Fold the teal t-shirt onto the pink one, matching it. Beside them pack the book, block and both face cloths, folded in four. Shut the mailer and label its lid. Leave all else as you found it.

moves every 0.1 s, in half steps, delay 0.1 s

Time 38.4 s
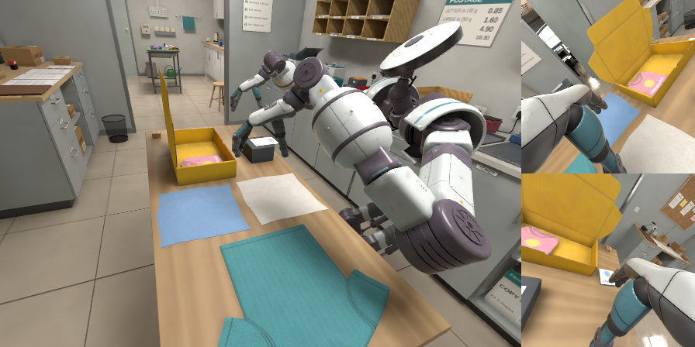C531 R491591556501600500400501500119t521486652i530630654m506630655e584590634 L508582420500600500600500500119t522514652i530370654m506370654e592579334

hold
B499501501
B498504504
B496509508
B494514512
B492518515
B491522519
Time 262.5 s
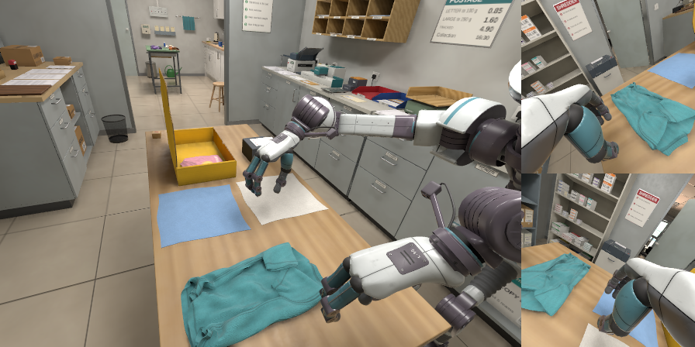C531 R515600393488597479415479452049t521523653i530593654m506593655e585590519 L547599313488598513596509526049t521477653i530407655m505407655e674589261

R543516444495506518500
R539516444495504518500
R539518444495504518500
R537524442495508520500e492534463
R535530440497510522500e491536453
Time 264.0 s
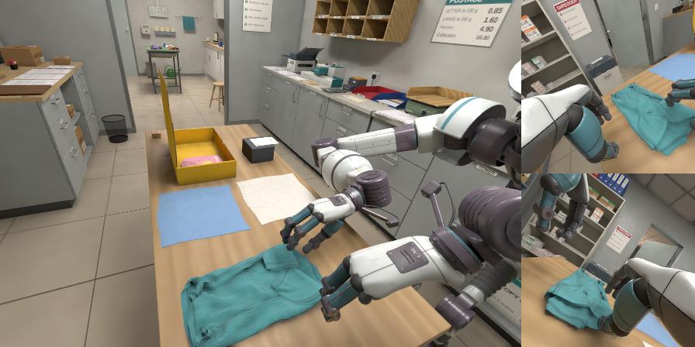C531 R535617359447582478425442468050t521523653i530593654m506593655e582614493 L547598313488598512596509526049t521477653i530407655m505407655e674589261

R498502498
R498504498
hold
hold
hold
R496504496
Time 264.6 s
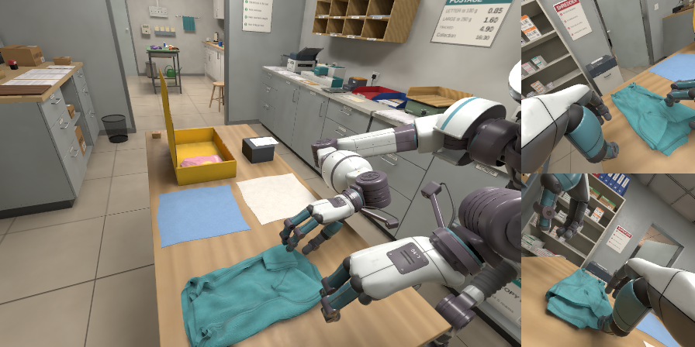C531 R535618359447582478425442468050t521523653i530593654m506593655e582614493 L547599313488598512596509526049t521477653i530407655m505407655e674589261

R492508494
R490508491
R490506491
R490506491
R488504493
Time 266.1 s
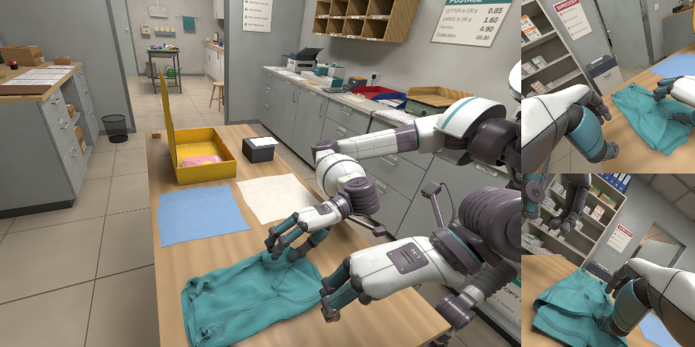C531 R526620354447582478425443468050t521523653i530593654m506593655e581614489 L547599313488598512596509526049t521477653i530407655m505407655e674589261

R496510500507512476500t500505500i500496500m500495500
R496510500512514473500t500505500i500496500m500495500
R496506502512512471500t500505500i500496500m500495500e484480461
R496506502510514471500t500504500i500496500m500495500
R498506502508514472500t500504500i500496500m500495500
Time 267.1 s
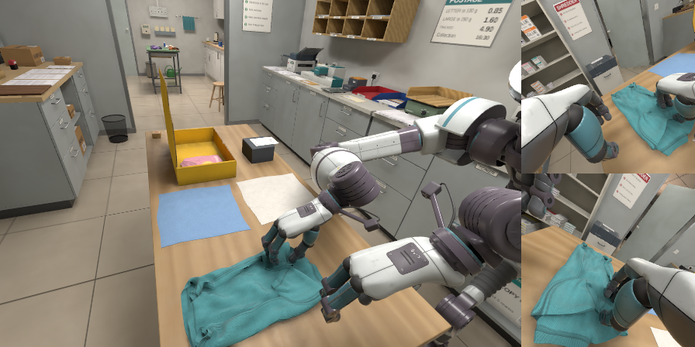C531 R526625355484599496403484481025t522535653i530582654m506579655e576610472 L547599313488598512596509526049t521477653i530407655m505407655e674589261

R504500500502500494500t500505500i500496500m500496500
R504500502500500494500t500505500i500496500
R504502500500500494500t500505500i500496500m500496500
R504502502i500496500
R504502502t500507498i500496499m500497499
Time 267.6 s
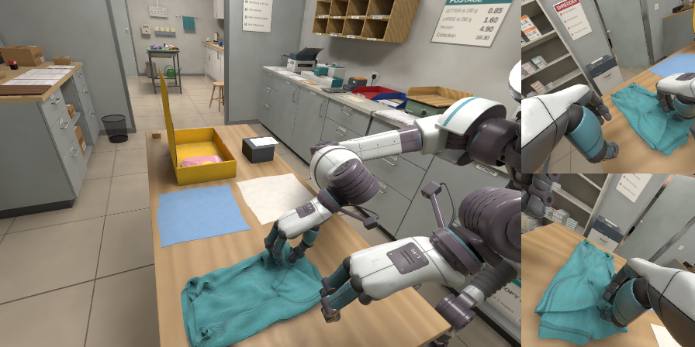C531 R528625355490599497402489481012t522542653i530575654m506574655e576608471 L547599313488598512596509526049t521477653i530407655m505407655e674589261

R506502502t502521493i500487496m500492497
R506500500t504532486i499480492m501488495
R504500500t504529486i499481491m501489495
Rt504528486i499480491
R502500500i500479491
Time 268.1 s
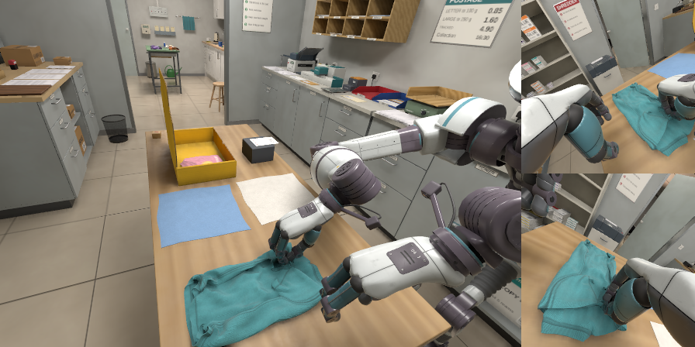C531 R529625356490599498402489481000t521553650i528570653m507563651e576609472 L547599313488598513596509526049t521477653i530407655m505407655e674589261

Rm500496498
Rt505527487m500495498
Ri502478491
Rt505528487
Ri499477490m500495498
Rm500493497
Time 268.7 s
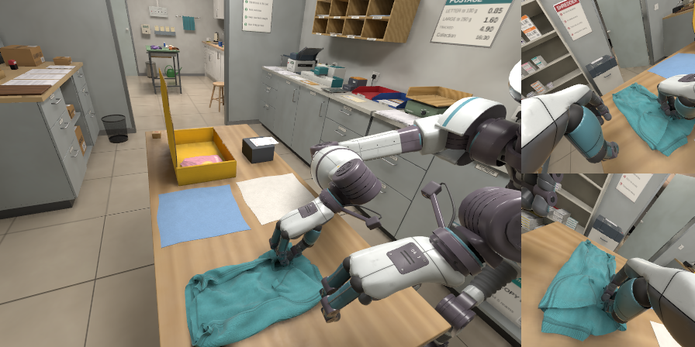C531 R529625356490599498402489481000t520557649i532569654m507563651e576609472 L547599313488598512596509526049t521477653i530407655m505407655e674589261

Ri498482492
hold
Rt507521489i502480491
R500496500t507522489m501491496
R500486502
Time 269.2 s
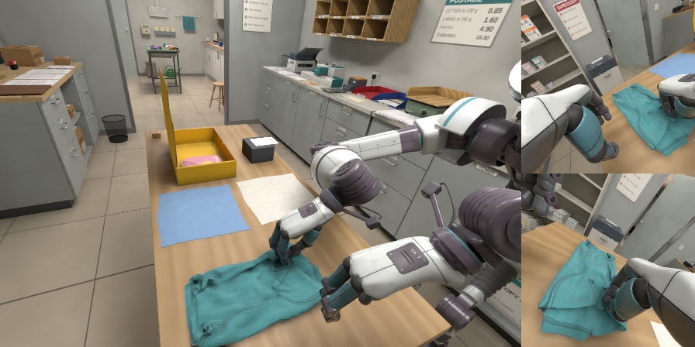C531 R529625356490599498402489481000t519561648i530566653m505564652e576609472 L547599313488598512596509526049t521477653i530407655m505407655e674589261

R502476504
R502472504
R502474504i498480491m502491496
R502474502
R500478502i500479490
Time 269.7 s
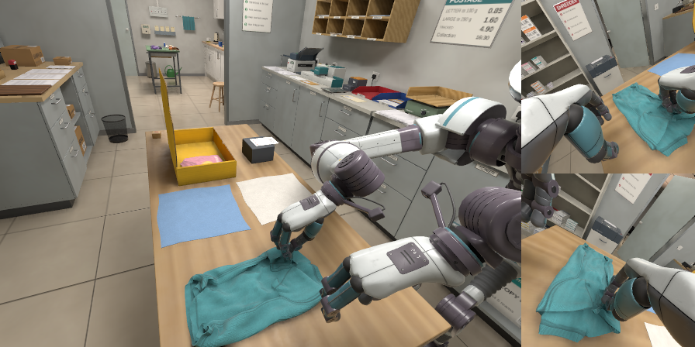C531 R529620356489599497402489481000t519562648i531566653m505564652e575607472 L547599313488598512596509526049t521477653i530407655m505407655e674589261

R500488500t508522489i502477489m501490495
hold
R500500500t507521489i501479490
Rt504514493i497486494m501493497
Rt504507496i500490496m500496498
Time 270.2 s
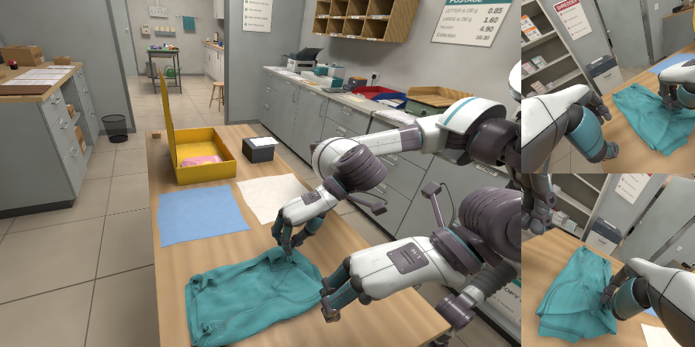C531 R529617357490599497402489481000t520562648i533565653m505565653e575605471 L547599313488598512596509526049t521477653i530407655m505407655e674589261

Rt504502498i503492497m500497499 L498500500t500499500i500501500m500502500
Rt502498499i500495498m500499500 L484504507498510502500t501497500i500502500
R498500498500498498500t501490502i500501501m499503501 L465508514498524504500t500499500i500501500
R496502498502496496500t500481504i501509502m499510502 L455512519496530504500
R496502498502496496500i501508503m499509503 L453512519496532504500t500494499i500504499m500503499
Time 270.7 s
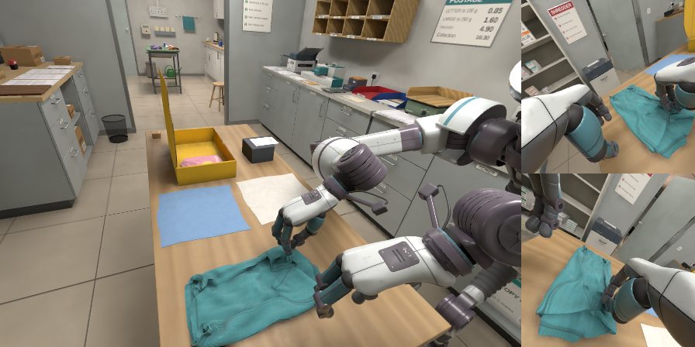C531 R530616357490599498402489481000t519560647i532566654m504564653e575605471 L545599314487598512597510521046t521475653i530409655m506409655e672590262

R500500496500496496500t500486502i500508501m500508501 L455512521498532506500t500499500i500501500m500501500
Rt501494501i499503500m501503500 L455514517498532506500t500497500i500503500m500504500
R498500498500498498500t501495501i498505499m502505499 L457516518496532506500t500497500i500503500m500505500
R496502498500496496500i499503500m501503500 L457516520496530506500i500504500m500505500
Rt501496501i499505500m501505500 L457518522496530506500t500497500i500504500m500504500e467502524
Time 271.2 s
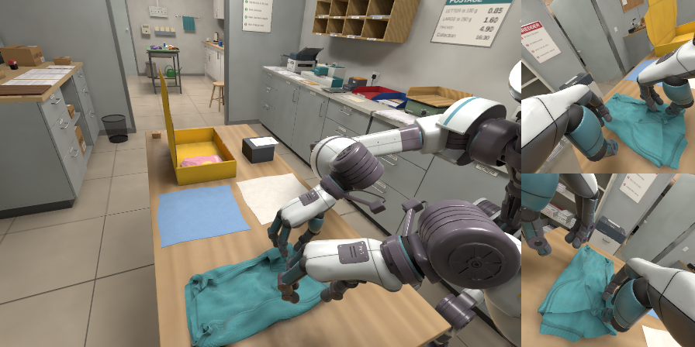C531 R529617356493600498403493477017t520539652i531577656m504576655e575605470 L531603320488598512598514487038t521471653i530412654m506413655e663592268

R500500498500498498500t501498501i499502500m500502500 L457518522498532506500t500497500i500504500m500503500
R500500498500496498500t501496501i499504500m500505500e498492500 L459518520498532504500t500497500i500504500m500503500
R500500496500496496500t500499500i500501499m500501499 L461520520496530504500t500497500i500504500m500503500
R498502498t500497500i500503499m501503499 L459520522496530504500t500497500i500503500m500503500
R498504498t500500501i500500499m501500499 L457522524498528504500t500499500i500501500m500501500
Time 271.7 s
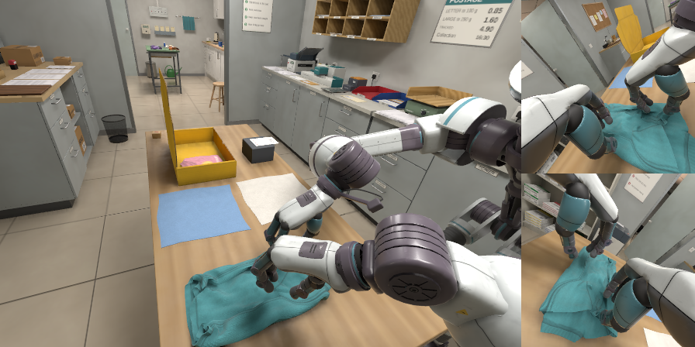C531 R529617355496600499403495474027t521534653i530582656m505582655e574604470 L521607325487598513591517461029t522467653i530418654m506418655e652593277

R498506498t500496500i500503500m500504500 L454524525498528504500t500492498i500505499m500503499
R500506498t501499500i500501500m500502500 L452526527498528502500t500499500i500501500m500503500
R500506498t501495500i500505500m500505500 L454528525496528502500t500498500i500502500
R500508498t500499500i500501500m500501500 L459530524496528502500t500502500i500499500m501500500
R500510498t500496500i500504500m500504500 L469528518496526504500t500493499i500505499m500502499
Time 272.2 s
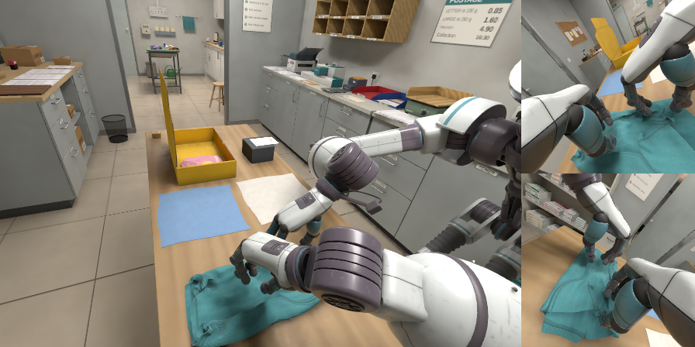C531 R529618355497600499403496474034t521531653i530585655m506586654e574605470 L507615332489598514574517435020t522463653i530422654m506423654e638592291

R500512498t500495500i500505500m500504500 L477524515498526504500t500500501i500501501m500501500
R500512498 L488520507498518502500t500499501i500501501
R500512500 L494520506t500496499i500502499m500502499
R500514500 L496520502t500501500i500501500m500501500
R500516500 L498520502t500498500i500502500
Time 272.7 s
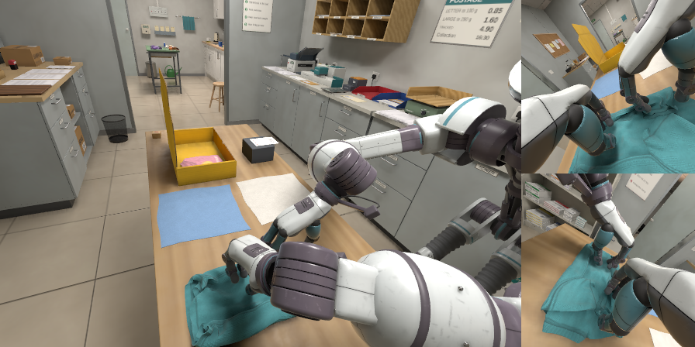C531 R529622354497600499403497474045t521525653i530591655m506591654e575606470 L502621336489598514561517423015t522460653i530425654m506424654e630591302

R500518500 L498518500t501492498i500506499m500502500
R500520500 L498516500t500501500i500499500m500499500
R500514500 L500510500t499503501
L500504500
hold
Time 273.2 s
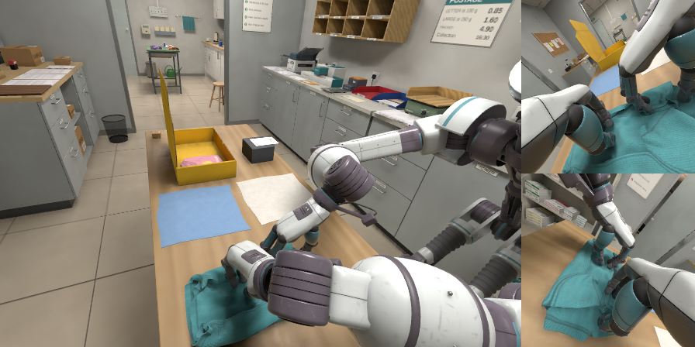C531 R529626354497600499403496474046t521525653i530591655m506591654e576609470 L501626336489598514561517423013t522458652i530426654m506424654e630593303

hold
hold
Lt500501500
hold
L498504498
hold
Lt500502501
L500504500
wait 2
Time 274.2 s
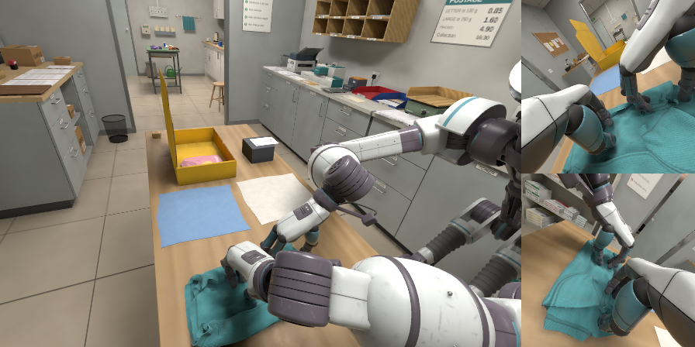C531 R529626354497600498403496474046t521525653i530591655m506591654e576609470 L501626336489599514561517423014t522459653i530425654m506424654e630593304

R500502500t500502500i500499500m500499500 Lt500503501
R502502500t500506500i499497500 L500508500
R504502500t501519497i499489498m500495499
Rt503531491i499480495m500490497 L498510498
R502502500t504534487i500477493m501487496
R502502500t503524491i500483495m501489497 Lt499504500
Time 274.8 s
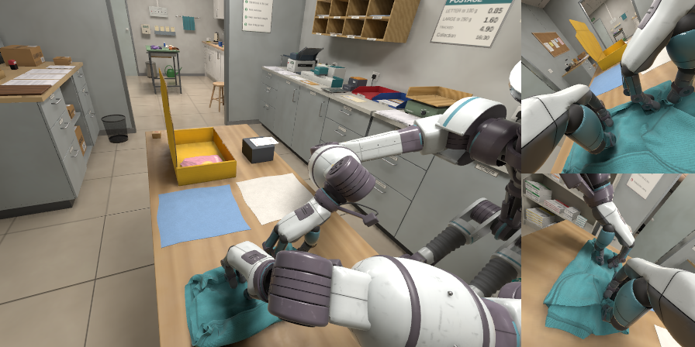C531 R530626355497600498403496474008t523550648i529575651m506583652e576609471 L501626336489599513561517423014t522458653i530425654m506424654e630593304

R502504500t501513496i500489497m500493499 L500510500
R502502500t501514495i500487496m500495500
Rt501512495i500487496m500495500 Lt499505501
R502500500t500510497i500487497m500496500 Lt500503501
Rt500507498i500489497m500497500 Lt500497499i500503499m500501499
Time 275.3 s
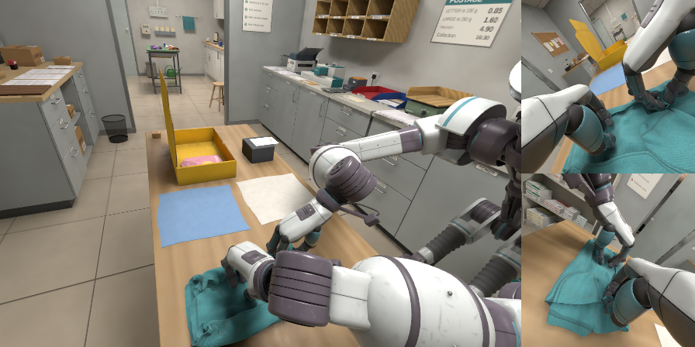C531 R530626355497600498403496474000t524555647i530574652m506574651e576609471 L501626336489599513561517423014t521459653i530425654m506424654e630593304

R502502502t500511497i499487497m500496500 Lt501492498i500506498m500502499
R502502502t500510497 Lt501491497i500506498m500503499
R502502500t501513495i499485495m500495499 Lt501492498i500505499
R502500500t502523490i500479492m500491497 Lt500496500
R504500500t503524489i500478491 Lt500499500i500501500
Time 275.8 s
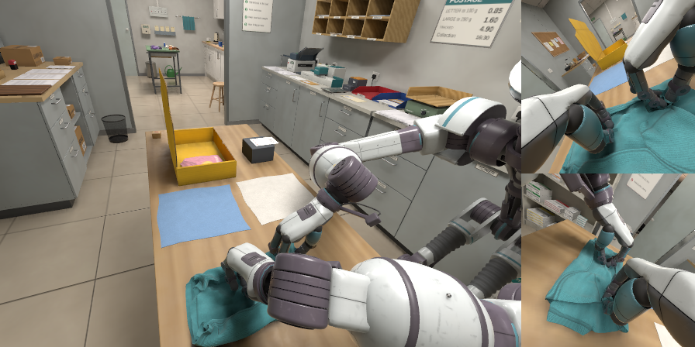C531 R531626355497600498403496474000t523554649i529573654m506572653e576609471 L501627336489599513561517423000t522449650i530431653m506427653e630593304

R504502502t502525488m501491496 Lt500502501
Rt502525488i499476490 Lt500504501i500499501m500500501
R502502500e498494504 Lt499505502i500498501
R502500500m500491496 Lt499506502i500498501
R502500500
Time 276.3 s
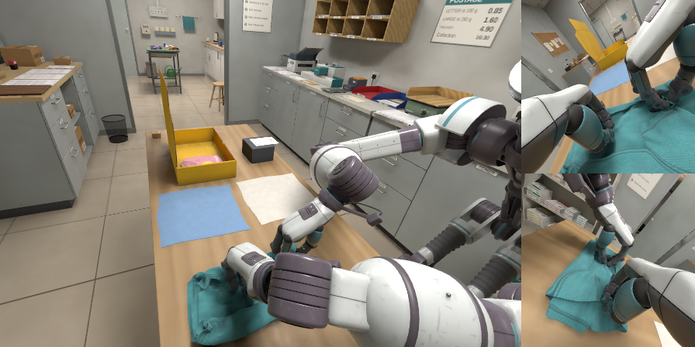C531 R532626355496600498403496474000t525555650i532573654m507570652e576609472 L501627336489598514561517423002t522450651i530430654m506427654e630593304

Rt501526487
R500502500 Li500499500
Ri497476490 Lt500505501
Lt500505502
Ri496476490
Rm501492497 Li500499501
hold
Ri498476490
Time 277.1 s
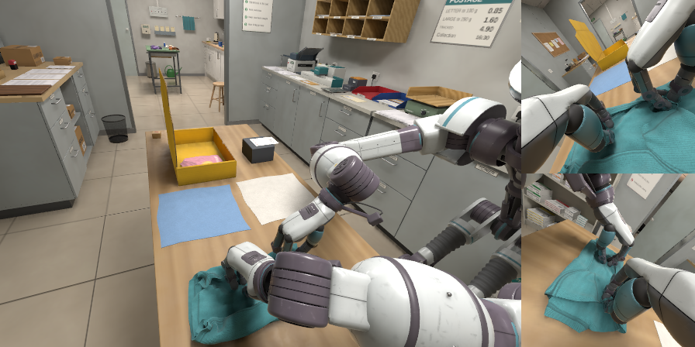C531 R532626355497600498403496474000t522555649i531572654m506569652e576609472 L501626336489598514561517423005t522452652i530428654m506427654e630593304

Rm500491496 Li500501500
Rt504526487
Rt505527487m501491496
hold
R498492502
R498482504
R498476504i499475489
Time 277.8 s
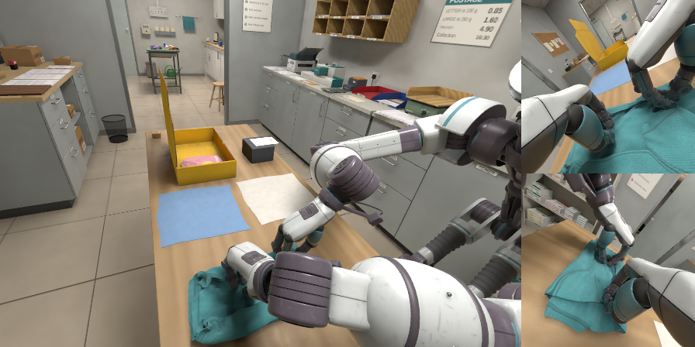C531 R532626355497600498403496474000t521555650i529572655m506569653e576609472 L501626336489598514561517423004t522452652i530429655m506427654e630593304

R498476504m501490496
R498476502
R498478502t506528486
R498486502
hold
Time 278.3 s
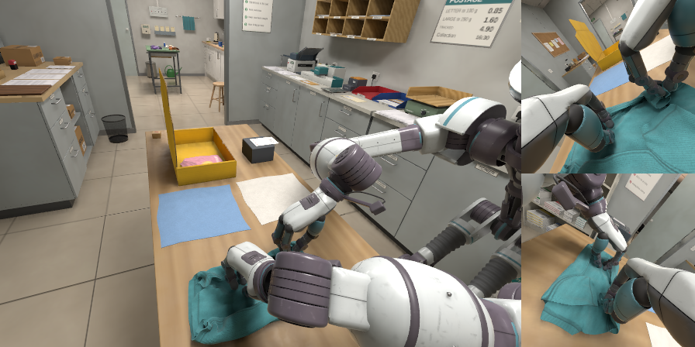C531 R532619356497600498403496474000t521555650i525572654m506569653e575606472 L501626336489598514561517423004t522452652i530429655m506427654e630593304

hold
R500500500
R498498500
R494486498
R490472495
R490466493
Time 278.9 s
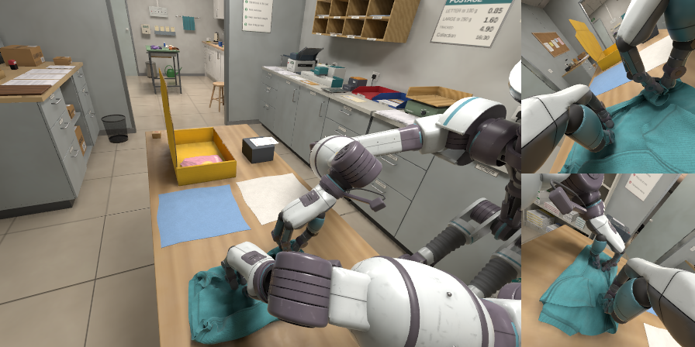C531 R531617357497600498403496474000t521555650i525572654m506569653e575605471 L501626336489598514561517423004t522452652i530429655m506427654e630593304

R490470493 L500504498
R490478493e492480492
R492488494502500500500 L500502498e500494494
R497496488504502500500 L500498496t500505501i500499500m500500501
R499500478506504502500 L501492490
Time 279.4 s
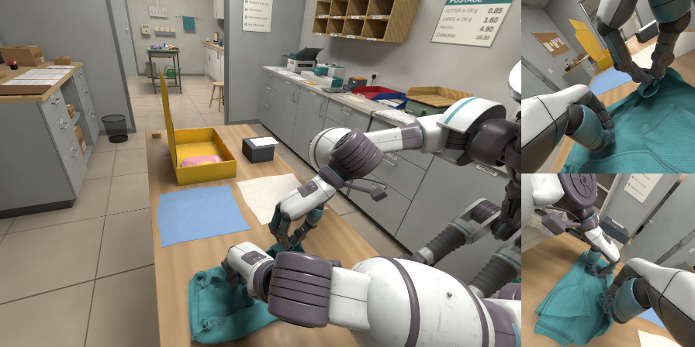C531 R529610355497600499403497474000t521555650i525572654m506569653e573600468 L501626336489599513561517423005t522453652i530429655m506427654e630593303

R504506468508506502500 L503482484t500507501i500495500m500496501
R508508464510508503500 L505472480t500502500i500498500m500499500
R510510463510508503500 L507470480t500504500i500496500m500497500
R510508465510506503500 L507474480t500501500i500499500m500500499
R508510470508504502500 L505476480500498500500t500504500i500496500m500496500
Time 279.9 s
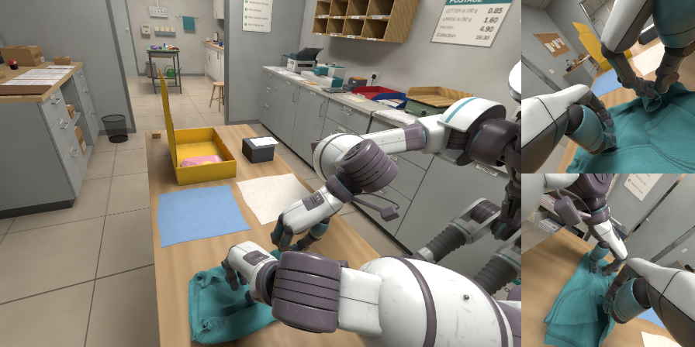C531 R530612347495600507402497479000t521555650i525572654m506569653e572598457 L502621332489598514561517423015t522459653i530425655m506425655e631590301

R505512476504504502500 L505478480t500501500i500499500m500499500
R503512478504504502500 L507480480500496500500t500504500i500496500m500496500
R503514478504504502500 L507480480500494500500t500501500i500499500m500499500
R505516478504504500500 L507480478t500504500i500496500m500496500
R505516482504504500500 L507482478500496500500t500501500i500499500m500499500
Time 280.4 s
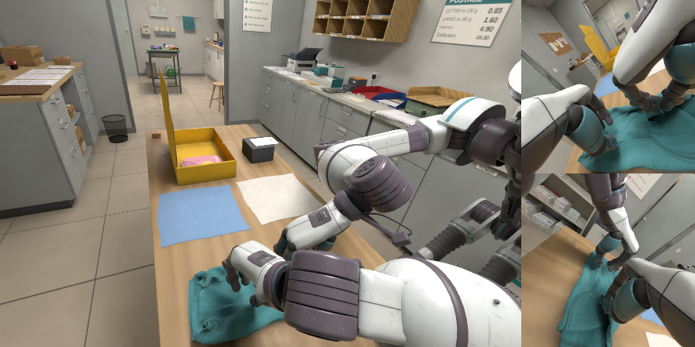C531 R531615341494599512401496483000t521555650i525572654m506569653e573598448 L504615326489598513563517425023t521464653i530421655m506421654e633588297

R503516484504504502500e501494482 L507484476500494500500t500503500i500497500m500497500
R503518484504504502500e503498482 L507484476t500501500i500499500m500499500
R503518486502504500500e503502482 L507482478500496500500t500503500i500498500m500497500
R501518490502504500500 L507484478500496500500t500502500m500498500
R500512494502502500500 L505492484
